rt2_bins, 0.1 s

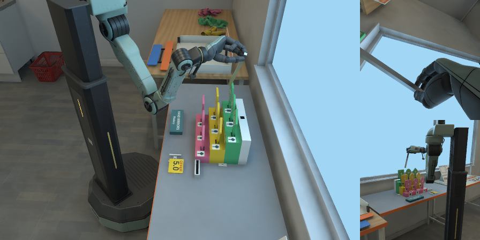R 353 -551 496, 59 -77 -23, 78 49 37, 8, tips 20 46 146, 31 73 149, 8 74 149, -13 52 67. Base. Camera -528 -1167 994, 51 59 -63, 75 -66 -1

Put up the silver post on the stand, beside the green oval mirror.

0 133 125 130 115 134 134 255 128 128 128 128 128 128 128 128 128 128 128 128 128 128 128
